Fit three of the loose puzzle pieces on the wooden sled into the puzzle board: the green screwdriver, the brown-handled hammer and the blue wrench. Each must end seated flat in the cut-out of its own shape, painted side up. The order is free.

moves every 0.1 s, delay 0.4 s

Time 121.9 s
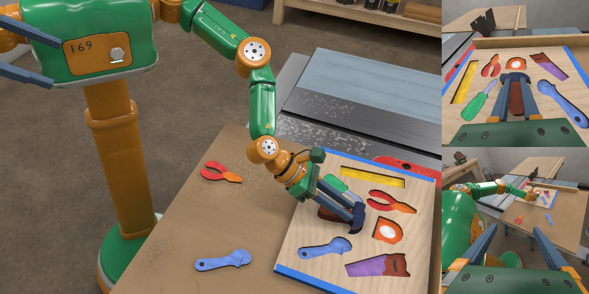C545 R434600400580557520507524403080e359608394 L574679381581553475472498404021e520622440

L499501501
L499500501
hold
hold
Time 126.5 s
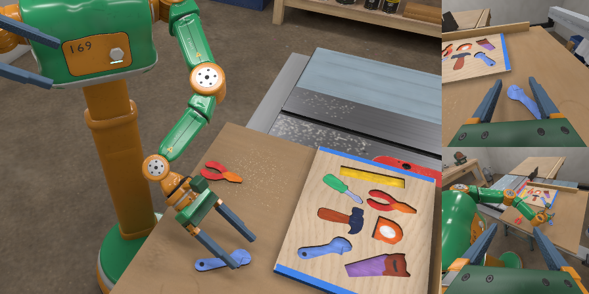C545 R433600400580557520507524403080e359608394 L517679356573552455449498414060e497627423

hold
hold
hold
L501499502500500500460
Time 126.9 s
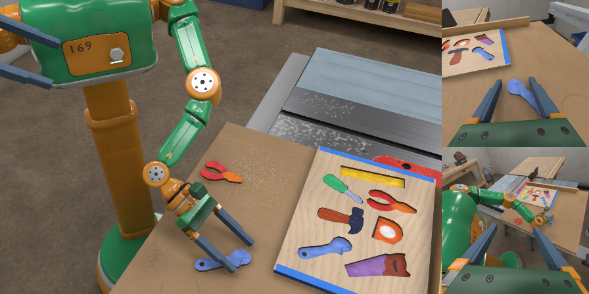C545 R433600400580557520507524403080e359608394 L516684357573552455449499414060e495629423

L501500502500500500460
L501500502500500500460
L500500502500500500460
L501499501
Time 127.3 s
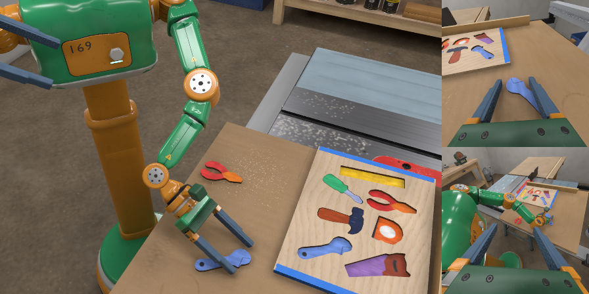C545 R433600400580557520507524403080e359608394 L516685357573552456449498414060e494630423

L501491501
L501482501
L500481502
L501484502
L501491501
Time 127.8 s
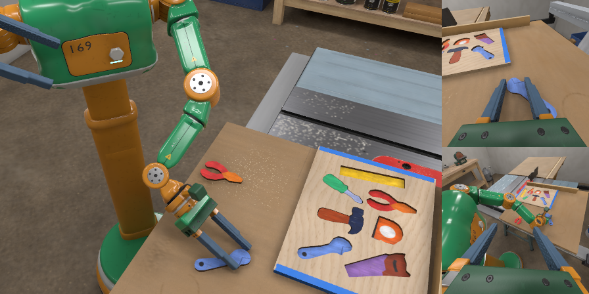C545 R433600400580557520507524403080e359608394 L516685357573552456449498414040e494630423

hold
hold
hold
L512500504
